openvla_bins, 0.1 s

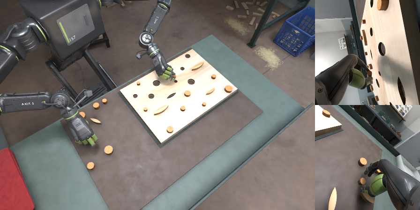R -293 145 936, 2 53 85, 61 66 -43, 33, tips 15 23 124, 24 70 125, 6 71 126, -10 40 66, -21 39 60. L 79 -150 1082, 81 37 46, 11 -85 51, 3, tips 15 -34 124, 16 -60 125, 6 -44 67, -10 -40 59, -21 -39 54. Base. Camera 937, 0 -51 -86

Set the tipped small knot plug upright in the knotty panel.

128 128 128 128 128 128 86 128 128 128 128 128 128 128 128 128 128 128 128 128 128 128 127 128 128 130 116 135 0 128 128 128 128 128 128 128 128 127 128 128 128 128 127 127 128 128 128
